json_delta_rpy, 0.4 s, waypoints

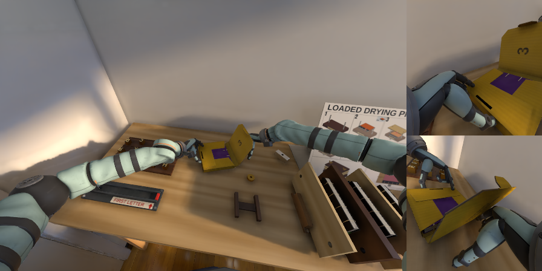R 562 -254 848, -15 35 -92, 90 44 3, 61, tips 13 -11 103, 12 89 104, 5 37 62. L 571 -69 847, -3 -57 -82, -96 26 -15, 52, tips 16 6 103, 13 -80 106, 5 -37 63. Base. Head -8 32. Camera 179 -14 1318, 72 -12 -68, -14 -99 3

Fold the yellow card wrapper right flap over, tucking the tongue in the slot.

{"right": {"position": {"x": 0.9, "y": 22.1, "z": 9.4}, "rotation": {"roll": 2.6, "pitch": -7.0, "yaw": 2.6}, "thumb": {"thumb_x": -0.2, "thumb_y": -0.4, "thumb_z": 1.1}, "index": {"index_x": 1.1, "index_y": 0.5, "index_z": 0.0}, "middle": {"middle_x": 0.0, "middle_y": 0.0, "middle_z": 0.1}}, "left": {"position": {"x": 0.2, "y": 0.6, "z": -7.8}, "rotation": {"roll": 0.7, "pitch": 1.4, "yaw": 0.3}, "grip": 0.61, "thumb": {"thumb_x": 0.7, "thumb_y": -1.0, "thumb_z": 0.9}, "index": {"index_x": -4.5, "index_y": 6.8, "index_z": 0.5}, "middle": {"middle_x": 0.0, "middle_y": 0.1, "middle_z": 0.3}}, "head": {"pan": 0.1, "tilt": -0.1}}
